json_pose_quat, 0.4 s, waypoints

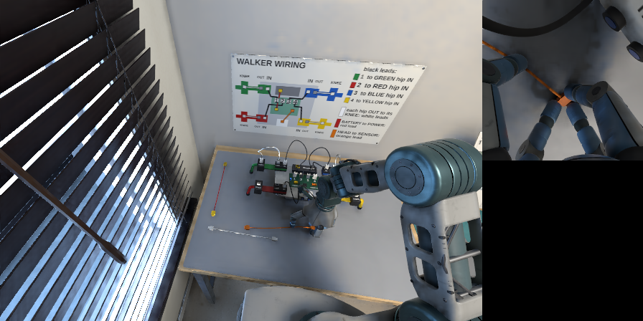R 431 -11 21, 0 0 -100, 4 -100 0, 72, tips 0 -70 157, 16 0 160, 0 20 159, -16 0 160. Base. Camera 16 178 806, 65 13 -75, 19 -98 0
{"arm": {"position": [0.431, -0.011, 0.021], "rotation": [0.002, 1.000, 0.021, 0.001], "gripper": 0.072, "thumb": [0.000, -0.070, 0.157], "index": [0.016, 0.000, 0.160], "middle": [0.000, 0.020, 0.159], "ring": [-0.016, 0.000, 0.160]}, "base": [0.000, 0.000, 0.000]}

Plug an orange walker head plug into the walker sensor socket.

{"arm": {"position": [0.431, -0.011, 0.023], "rotation": [0.003, 1.000, 0.021, 0.000], "gripper": 0.069, "thumb": [0.000, -0.070, 0.158], "index": [0.005, 0.000, 0.156], "middle": [0.000, 0.017, 0.158], "ring": [-0.004, 0.000, 0.155]}, "base": [0.000, 0.000, 0.001]}
